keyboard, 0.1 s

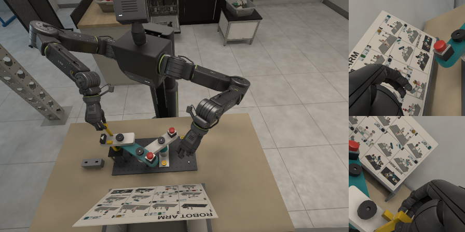R -332 588 382, 1 100 0, 6 0 -100, 10, tips 13 28 104, 20 50 105, 5 50 105, -8 36 47, -18 35 43. L 30 613 271, 0 100 0, 67 0 74, 43, tips 12 -11 104, 20 -67 106, 6 -68 105, -8 -34 56, -18 -34 49. Base. Camera 899, -2 81 59, 100 3 0

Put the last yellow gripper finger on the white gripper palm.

R> f2 x10
